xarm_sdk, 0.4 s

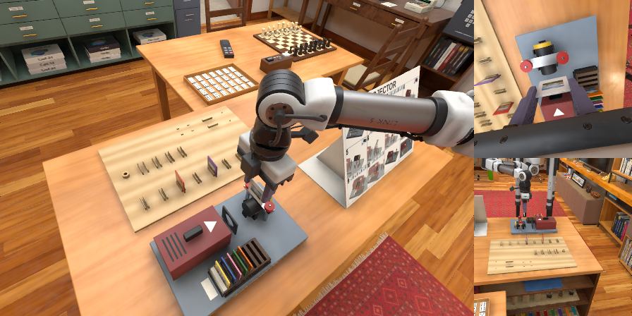R 661 52 163, 1 -1 -100, -94 -35 0, 49. Base. Camera 402 205 578, 62 -24 -75, -26 -96 9
arm.set_servo_cartesian([660.9, 51.6, 162.8, -179.9, -0.7, -69.6])
arm.set_gripper_position(380)
base.move(0.0, 0.0, 0.0)

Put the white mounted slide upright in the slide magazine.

arm.set_servo_cartesian([577.2, 81.8, 142.6, -180.3, -0.3, -69.6])
arm.set_gripper_position(342)
base.move(0.1, 0.1, 0.0)
